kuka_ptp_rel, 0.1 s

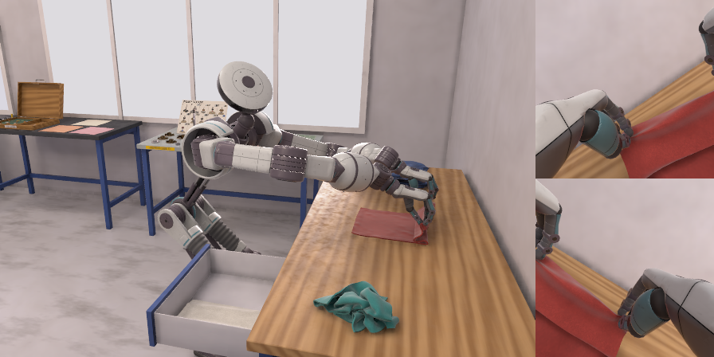R joints 133 29 -110 93 36 -54 87, 940 -23 892, 35 2 -94, 93 7 35, 0, tips 19 46 153, 29 66 155, 5 65 154. L joints 96 43 -58 98 25 -67 56, 934 215 893, 36 3 -93, -93 -7 -36, 0, tips 22 -53 151, 34 -65 153, 6 -68 153. Torso joints 322. Base. Camera 1018 -1728 1587, -38 87 -31, 92 40 0

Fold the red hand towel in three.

R: PTP_REL {A1 0.21, A2 -0.29, A3 -0.15, A4 -0.65, A5 0.87, A6 0.34, A7 -0.59}
L: PTP_REL {A1 0.35, A2 -0.27, A3 -0.03, A4 -0.61, A5 0.53, A6 -0.17, A7 -0.51}
